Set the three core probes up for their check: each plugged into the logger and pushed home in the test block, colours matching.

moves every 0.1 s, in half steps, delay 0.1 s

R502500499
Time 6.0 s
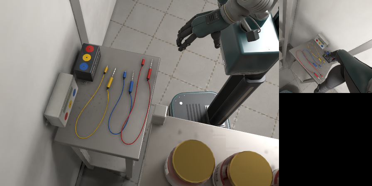C566 R552688377500600501400501494096t515488623i521606624m504606625r487607622l472604602e564650460

B500503498
B499512491
B497524482
B496536474
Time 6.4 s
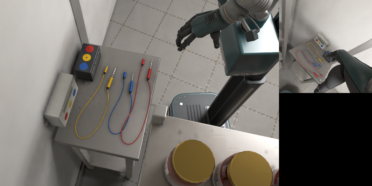C566 R551688376501600500400501495096t515488623i521606624m504606625r487607622l472604602e564650459

B495546468
B495553463
B495556460
B495557459
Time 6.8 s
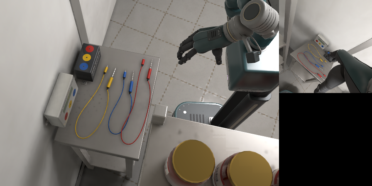C566 R551688361501600501400501505096t515488623i521606624m504606625r487607622l472604602e571650444

B495555460
B495551463
B496544468
B496536475
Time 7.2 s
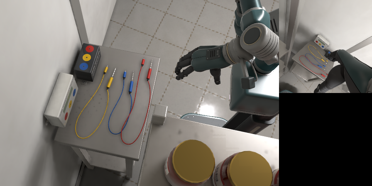C566 R548688346501600501401501517096t515488623i521606624m504606625r487607622l472604602e578650427

B497525482
B499513490
hold
hold
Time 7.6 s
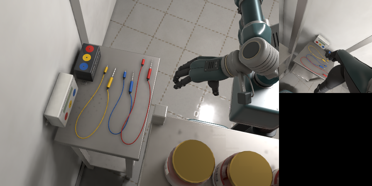C566 R547688340501600501402501522096t515488623i521606624m504606625r487607622l472604602e581650418

hold
hold
R504500492
hold
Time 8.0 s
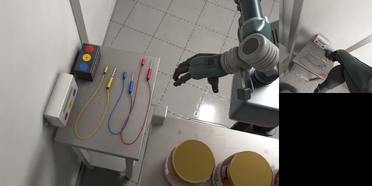C566 R547688342501600500402501522096t515488623i521606624m504606625r487607622l472604602e581650418

hold
hold
hold
R502502498
R502512496e500512500
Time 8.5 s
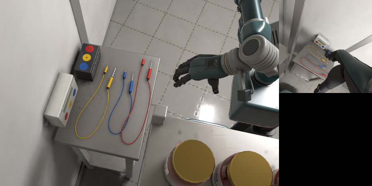C566 R547688341501600501402501522096t515488623i521606624m504606625r487607622l472604602e581650418

R502524496e500524500
R502534498e500536500
R502544498e498542502
R504554498e496544502
